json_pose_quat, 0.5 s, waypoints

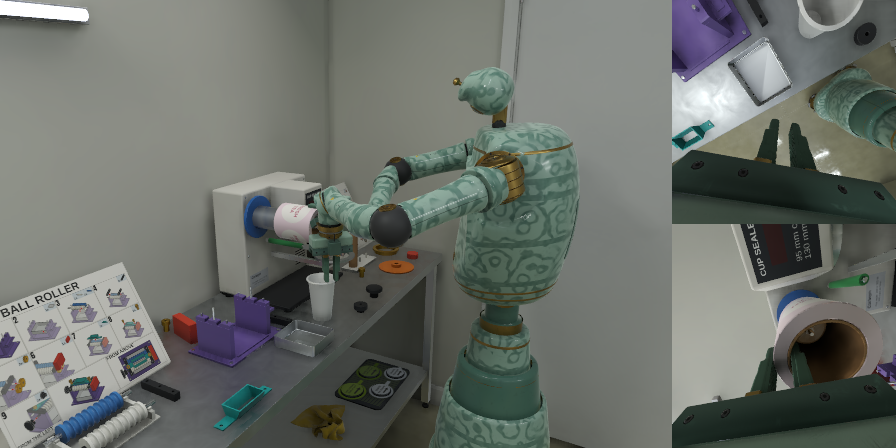R 579 41 1106, 96 -27 1, 1 0 -100, 18. L 471 232 975, 0 0 -100, -85 -52 0, 16. Base. Camera 120 1532 1520, 24 -93 -28, -97 -25 -1
{"right": {"position": [0.579, 0.041, 1.106], "rotation": [0.431, -0.423, 0.562, -0.564], "gripper": 0.018}, "left": {"position": [0.471, 0.232, 0.975], "rotation": [0.002, 0.873, -0.488, 0.001], "gripper": 0.016}, "base": [0.000, 0.000, 0.000]}

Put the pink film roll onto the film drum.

{"right": {"position": [0.640, 0.024, 1.108], "rotation": [0.436, -0.420, 0.557, -0.568], "gripper": 0.000}}
